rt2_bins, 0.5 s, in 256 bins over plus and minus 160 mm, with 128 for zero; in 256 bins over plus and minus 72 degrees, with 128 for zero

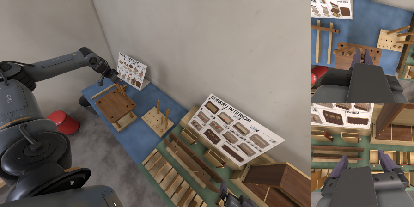R 410 -248 386, 60 -3 -80, 19 -97 18, 94. L 416 651 399, 38 0 -93, 0 -100 0, 14. Base. Head 46 57. Camera 209 50 997, 38 39 -84, 72 -69 0

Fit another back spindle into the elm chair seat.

0 128 128 128 128 128 128 0 126 129 122 128 128 128 255 128 128 128 128 128
